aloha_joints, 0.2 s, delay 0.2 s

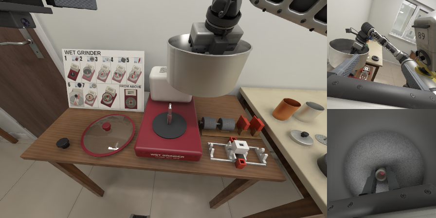R joints 105 29 -80 92 -91 95 53, 504 -88 287, 33 7 -94, 19 -98 0, 24. L joints 54 47 -3 110 -45 78 -18, 345 163 451, -4 -100 -7, -99 3 12, 110. Torso joints 307. Base. Head 4 42. Camera 125 6 447, 74 5 -67, 7 -100 0
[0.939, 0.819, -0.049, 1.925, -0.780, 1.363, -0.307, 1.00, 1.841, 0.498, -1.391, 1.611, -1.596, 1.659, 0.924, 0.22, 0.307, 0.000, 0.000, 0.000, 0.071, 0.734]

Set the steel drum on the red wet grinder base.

[0.936, 0.821, -0.046, 1.931, -0.780, 1.361, -0.306, 1.00, 1.819, 0.339, -1.421, 1.735, -1.628, 1.632, 1.202, 0.01, 0.308, 0.000, 0.000, 0.000, 0.070, 0.734]
